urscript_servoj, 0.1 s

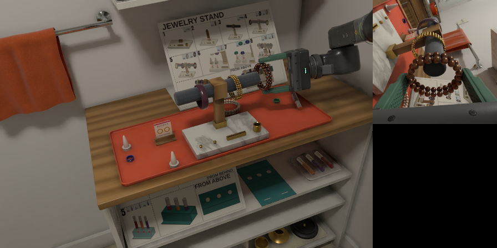R joints -6 39 77 84 93 -12, 523 262 151, -19 98 -8, 23 12 97, 80. Torso joints 253. Base. Camera -316 321 569, 81 18 -56, 15 -98 -11
servoj([-0.0993, 0.6784, 1.3424, 1.4637, 1.6175, -0.2085])
rq_move(69)
set_torso([0.253])
set_base([0.000, 0.000, 0.0000])

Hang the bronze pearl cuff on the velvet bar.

servoj([-0.1291, 0.6692, 1.3617, 1.4769, 1.5898, -0.2160])
rq_move(88)
set_base([0.000, 0.000, 0.0001])
